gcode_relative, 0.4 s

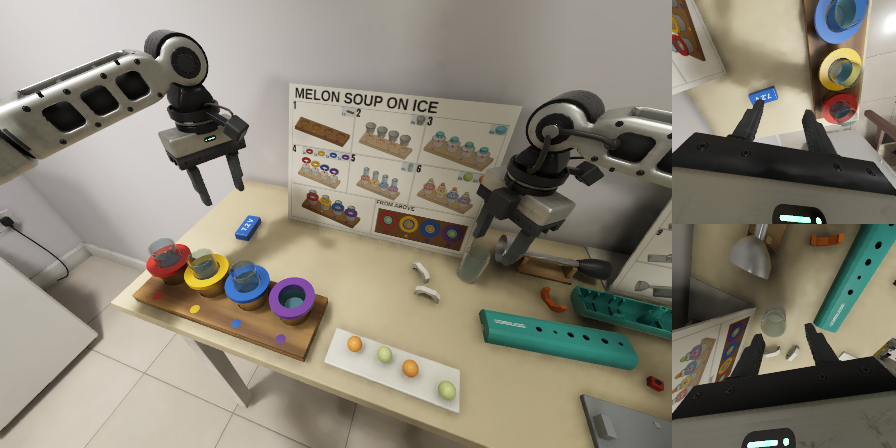R 482 -197 111, 0 0 -100, -87 -50 0, 57. L 485 290 159, -1 -1 -100, -82 57 0, 54. Base. Head 10 42. Camera 122 15 442, 73 13 -67, 17 -98 0

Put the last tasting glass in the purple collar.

T1 G91 G1 X13.6 Y2.7 Z-5.3 A0.0 B0.1 C0.8 S56.7
T2 G91 G1 X14.5 Y9.1 Z2.8
